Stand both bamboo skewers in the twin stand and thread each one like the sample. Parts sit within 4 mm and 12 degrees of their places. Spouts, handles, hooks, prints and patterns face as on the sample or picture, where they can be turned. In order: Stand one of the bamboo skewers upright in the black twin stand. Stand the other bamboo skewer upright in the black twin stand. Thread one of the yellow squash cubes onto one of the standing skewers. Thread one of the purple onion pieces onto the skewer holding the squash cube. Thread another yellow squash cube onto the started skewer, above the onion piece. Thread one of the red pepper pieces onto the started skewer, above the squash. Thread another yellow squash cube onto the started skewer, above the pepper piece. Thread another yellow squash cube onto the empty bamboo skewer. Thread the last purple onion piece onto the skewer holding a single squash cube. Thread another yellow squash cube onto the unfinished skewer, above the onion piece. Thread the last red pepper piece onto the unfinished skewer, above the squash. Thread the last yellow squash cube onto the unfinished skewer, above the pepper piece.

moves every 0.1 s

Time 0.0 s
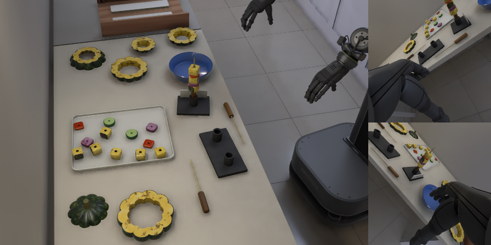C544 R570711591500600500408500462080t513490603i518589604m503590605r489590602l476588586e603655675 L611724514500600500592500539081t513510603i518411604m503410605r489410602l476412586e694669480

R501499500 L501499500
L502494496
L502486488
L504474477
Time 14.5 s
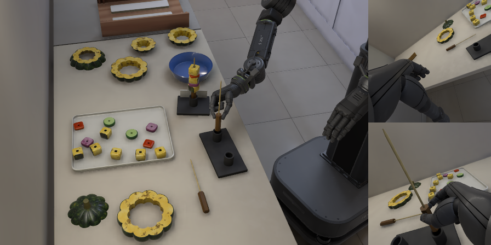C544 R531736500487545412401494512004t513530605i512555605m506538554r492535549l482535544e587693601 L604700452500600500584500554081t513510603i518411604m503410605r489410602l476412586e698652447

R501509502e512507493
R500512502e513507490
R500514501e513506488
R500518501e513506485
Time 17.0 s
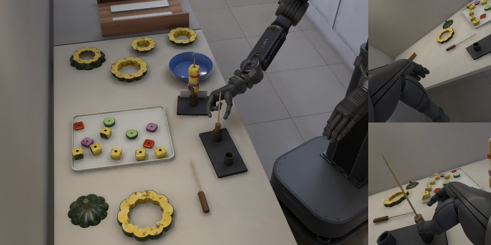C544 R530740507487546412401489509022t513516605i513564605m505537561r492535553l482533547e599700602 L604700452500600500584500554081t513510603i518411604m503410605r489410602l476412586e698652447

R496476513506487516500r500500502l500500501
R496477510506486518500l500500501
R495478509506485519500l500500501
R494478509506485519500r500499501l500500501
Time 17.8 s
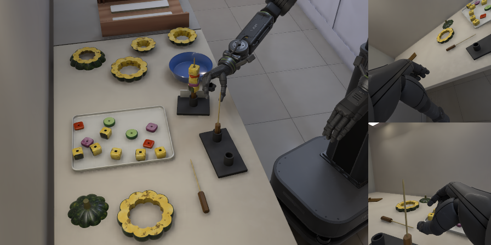C544 R527726513494556417415453475023t513515605i513564605m505537562r492534555l482533549e592697613 L604700452500600500584500554081t513510603i518411604m503410605r489410602l476412586e698652447

R494477508506486519500e500499500
R495478509506486519500
R495478509507485519500
R494479509507485519500
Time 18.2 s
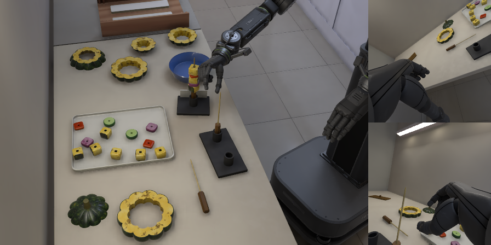C544 R525719515494560421432439459023t513515605i513564605m505537562r492534556l482532550e592696614 L604700452500600500584500554081t513510603i518411604m503410605r489410602l476412586e698652447

R494479509507485519500
R494479510506486519500
R494479510506485519500
R494479511506485519500
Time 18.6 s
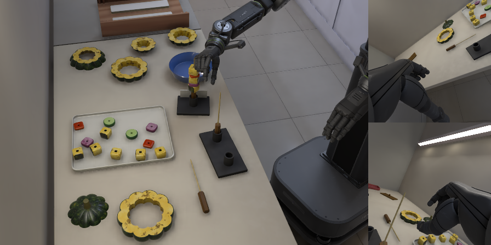C544 R523713518494565424454431444023t513515605i513564605m505537562r492534556l482532550e588693616 L604700452500600500584500554081t513510603i518411604m503410605r489410602l476412586e698652447

R494479511507485519500
R494480512507486519500
R494481512507486519500
R493481512507485519500
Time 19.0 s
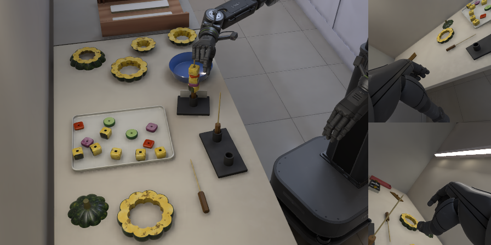C544 R520707522491570429479429433023t513515605i513564605m505537562r492534556l482532550e582689618 L604700452500600500584500554081t513510603i518411604m503410605r489410602l476412586e698652447

R492481512507485519500
R492482512507485519500
R492482511507486519500
R491482511506486519500
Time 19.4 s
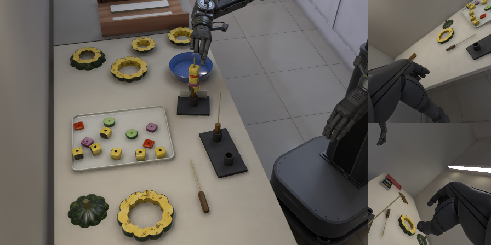C544 R518701525487573433506433426023t513515605i513564605m505537562r492534556l482532550e577684618 L604700452500600500584500554081t513510603i518411604m503410605r489410602l476412586e698652447

R490482511507485519500
R490482511507485519500
R490483510507486518500
R490483509506486518500
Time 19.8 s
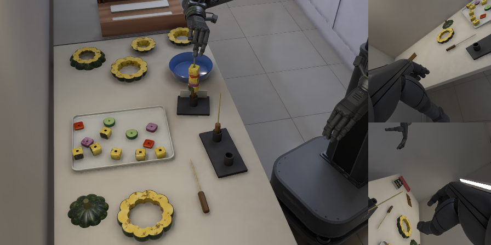C544 R514696528482575436532443425023t513515605i513564605m505537562r492534556l482532550e571678617 L604700452500600500584500554081t513510603i518411604m503410605r489410602l476412586e698652447

R491485508506488516500
R493489507505490513500
R495492505503494509500
hold
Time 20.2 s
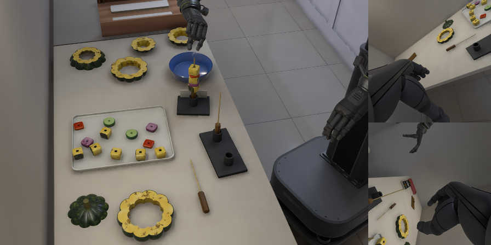C544 R511692531478575438549453426023t513515605i513564605m505537562r492534556l482532550e568673616 L604700452500600500584500554081t513510603i518411604m503410605r489410602l476412586e698652447

R500497502501498502500
hold
hold
hold
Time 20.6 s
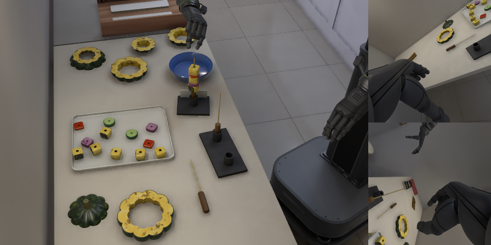C544 R511692531478575438551455427023t513515605i513564605m505537562r492534556l482532550e567672616 L604700452500600500584500554081t513510603i518411604m503410605r489410602l476412586e698652447

hold
hold
hold
R501500500
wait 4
B503495506
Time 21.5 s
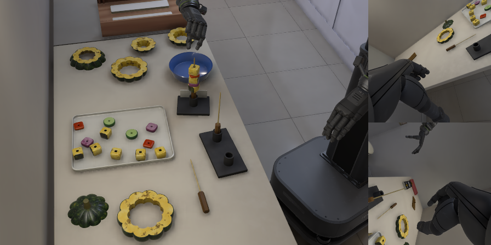C544 R511692531478575438551455427023t513515605i513564605m505537562r492534556l482532550e567672615 L604700452500600500584500554081t513510603i518411604m503410605r489410602l476412586e698652447

R502499501 B507487517
B513477530
B519468542
B524459552
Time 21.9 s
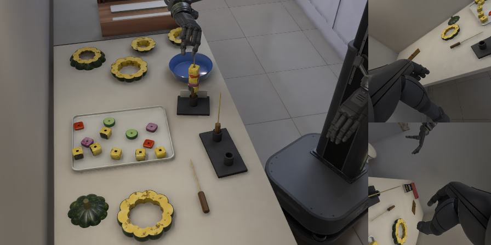C544 R505692520484575436558455432023t513515605i513564605m505537562r492534556l482532550e555672611 L606700451500600500579500562081t513510603i518411604m503410605r489410602l476412586e698652454

B528453561
B532448568
B535444573
B536442576
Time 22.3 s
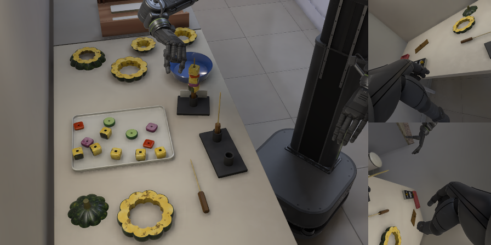C544 R495692498497575434570455445023t513515605i513564605m505537562r492534556l482532550e528672598 L607700450500600500565500576081t513510603i518411604m503410605r489410602l476412586e698652471

B536442577
B536443577
B535444573
B532448568
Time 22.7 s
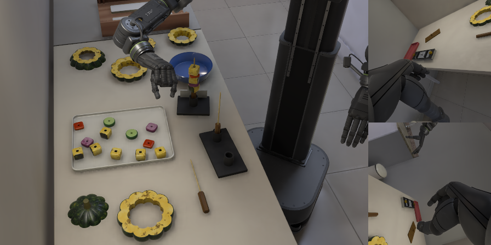C544 R490692472512575435581455462023t513515605i513564605m505537562r492534556l482532550e500672576 L610700450500600500546500589081t513510603i518411604m503410605r489410602l476412586e695652490

B528454561
B524461552
B519468541
B513477529
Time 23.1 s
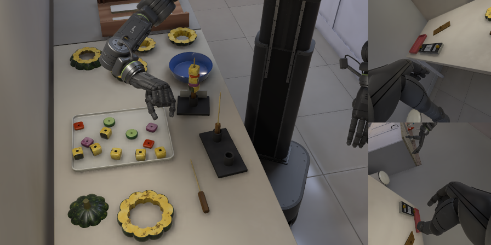C544 R490692455520575437585455473023t513515605i513564605m505537562r492534556l482532550e483672557 L611700449500600500534500594081t513510603i518411604m503410605r489410602l476412586e690652503

B507487517
hold
hold
hold
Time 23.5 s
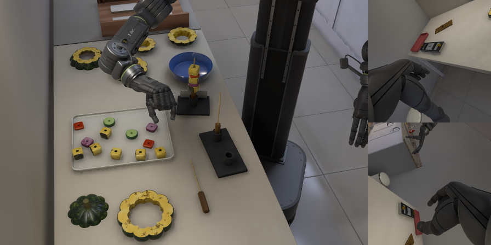C544 R491692452522575438586455475023t513515605i513564605m505537562r492534556l482532550e481672553 L612700450500600500531500595081t513510603i518411604m503410605r489410602l476412586e689652505

hold
hold
hold
hold
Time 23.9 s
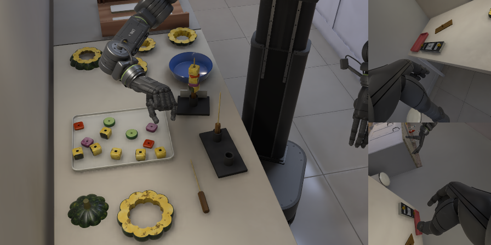C544 R491692452522575438586455475023t513515605i513564605m505537562r492534556l482532550e481672553 L612700449500600500531500595081t513510603i518411604m503410605r489410602l476412586e688652505

hold
hold
hold
hold
hold
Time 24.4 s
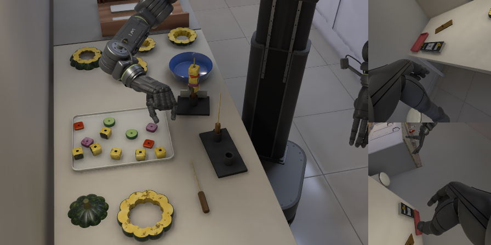C544 R491692452522575438586455475023t513515605i513564605m505537562r492534556l482532550e481672553 L612700449500600500531500595081t513510603i518411604m503410605r489410602l476412586e688652505

R501499501
R505498499499499501500
R513497496498496502500e501495493
R525495491496493504500e501491488
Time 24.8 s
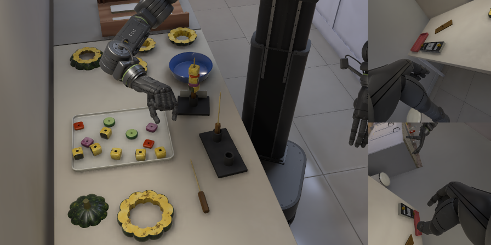C544 R492692451522575438586455477023t513515605i513564605m505537562r492534556l482532550e481672553 L612700450500600500531500595081t513510603i518411604m503410605r489410602l476412586e688652505

R537493487494490505500e501486484
R547493484492487507500e502482480
R554495484491485509500e503478477
R557499486490483511500e503474475
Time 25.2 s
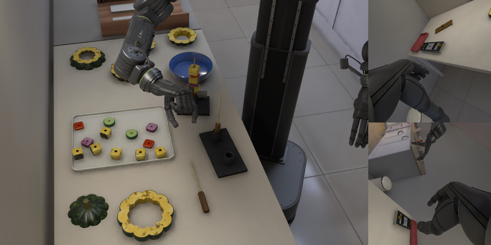C544 R505690446525572435591460491023t513515605i513564605m505537562r492534556l482532550e481667547 L612700449500600500531500595081t513510603i518411604m503410605r489410602l476412586e688652505

R555504489491483513500e504471475
R548510493491485514500e503468474
R538515496493487516500e504468476
R526520499494489517500e503466480
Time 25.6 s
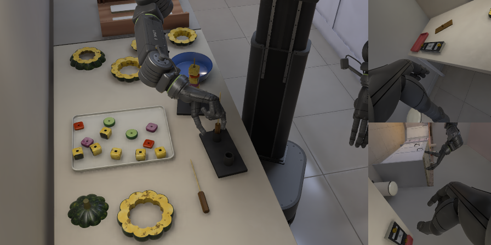C544 R521692442526569433596473509023t513515605i513564605m505537562r492534556l482532550e482657540 L612700449500600500531500595081t513510603i518411604m503410605r489410602l476412586e688652505

R513523501495491518500e503465483
R500524502496493518500e503466486
R489522503496496517500e502470488
R483519503497498516500e502475491
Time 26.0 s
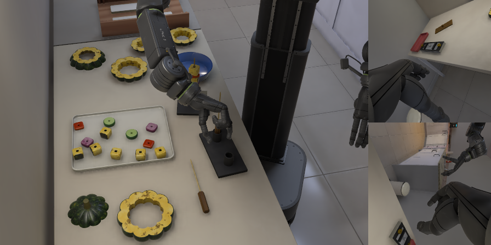C544 R524700442518570431598495520023t513515605i513564605m505537562r492534556l482532550e482647535 L612700449500600500531500595081t513510603i518411604m503410605r489410602l476412586e688652505

R481515503498499513500e502481494
R484510503499500510500e502486495
R489506503e502491496
R494502502500500504500
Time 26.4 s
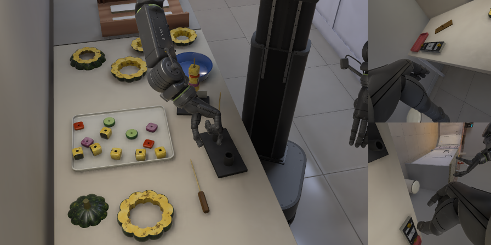C544 R519704442510570430598507521023t513515605i513564605m505537562r492534556l482532550e482641534 L612700449500600500531500595081t513510603i518411604m503410605r489410602l476412586e688652505

hold
R499499502500500501500
R500499502
hold
